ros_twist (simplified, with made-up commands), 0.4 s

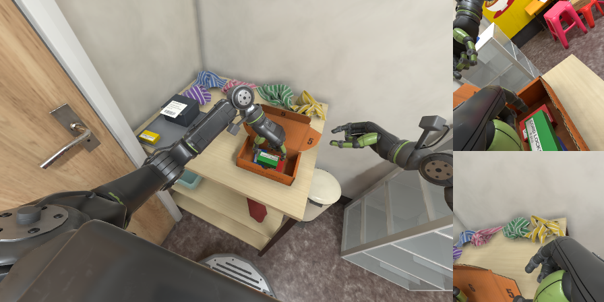R 543 -157 956, 8 85 -53, 100 -10 -1, 21, tips 15 21 124, 16 72 125, 6 43 75, -10 40 66, -22 39 60. L 485 15 863, 2 -9 -100, 7 99 -9, 53, tips 15 0 125, 15 -92 125, 6 -45 63, -10 -42 56, -22 -42 51. Base. Camera 94 25 1336, 59 22 -78, 35 -94 0

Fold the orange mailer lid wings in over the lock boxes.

right_twist: {linear: {x: 0.000, y: 0.000, z: 0.000}, angular: {x: 0.00, y: 0.00, z: 0.00}}
right_gripper: {position: 0.021}
right_thumb: {thumb_x: 0.000, thumb_y: 0.000, thumb_z: 0.000}
right_index: {index_x: 0.000, index_y: 0.000, index_z: 0.000}
right_middle: {middle_x: 0.000, middle_y: 0.000, middle_z: 0.000}
right_ring: {ring_x: 0.000, ring_y: 0.000, ring_z: 0.000}
right_little: {little_x: 0.000, little_y: 0.000, little_z: 0.000}
left_twist: {linear: {x: -0.028, y: 0.058, z: 0.134}, angular: {x: -0.07, y: 0.16, z: 0.26}}
left_gripper: {position: 0.035}
left_thumb: {thumb_x: 0.000, thumb_y: -0.030, thumb_z: 0.000}
left_index: {index_x: 0.000, index_y: 0.033, index_z: 0.000}
left_middle: {middle_x: 0.000, middle_y: 0.002, middle_z: 0.022}
left_ring: {ring_x: 0.000, ring_y: 0.005, ring_z: 0.022}
left_little: {little_x: 0.001, little_y: 0.007, little_z: 0.019}
cmd_vel: {linear: {x: 0.000, y: 0.000}, angular: {z: 0.000}}
